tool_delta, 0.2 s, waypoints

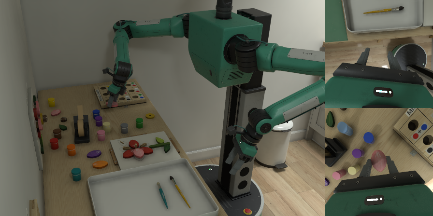R -255 839 1627, -32 94 12, 36 1 93, 45. L 262 813 1064, -42 91 -3, -6 0 100, 56. Base. Camera 936, 0 47 88, 100 -1 0

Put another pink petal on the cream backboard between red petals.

R472478490508499481490 B500500500
